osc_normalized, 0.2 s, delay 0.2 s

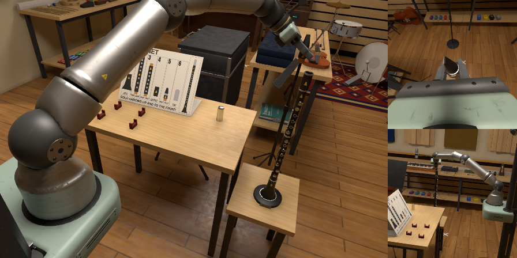R 707 -438 1191, 15 -78 -61, -98 -19 0, 25. Base. Camera -228 -403 1467, 77 28 -58, 38 -92 6

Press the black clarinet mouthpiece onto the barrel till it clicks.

[-0.010, -0.061, -0.045, 0.000, 0.006, -0.006, 1.00, 0.000, 0.000, 0.000]
